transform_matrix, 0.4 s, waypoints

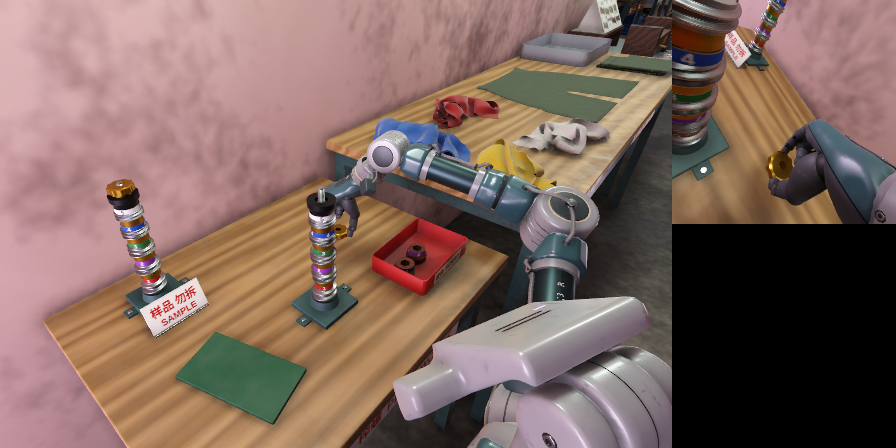R 540 -410 92, 0 -2 -100, 94 34 -1, 23, tips 15 19 124, 15 71 125, 7 43 67, -9 40 59, -21 40 54. Camera 96 197 619, 49 -66 -56, -81 -59 -1
matrix: -0.337 0.941 -0.002 0.540 0.941 0.337 -0.019 -0.410 -0.017 -0.008 -1.000 0.092; gripper: 0.023; thumb: 0.015 0.019 0.124; index: 0.015 0.071 0.125; middle: 0.007 0.043 0.067; ring: -0.009 0.040 0.059; little: -0.021 0.040 0.054

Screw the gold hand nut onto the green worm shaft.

matrix: -0.426 0.904 -0.002 0.531 0.904 0.426 -0.017 -0.390 -0.015 -0.009 -1.000 0.194; gripper: 0.008; thumb: 0.017 0.043 0.118; index: 0.018 0.050 0.119; middle: 0.007 0.045 0.063; ring: -0.010 0.041 0.057; little: -0.021 0.040 0.052
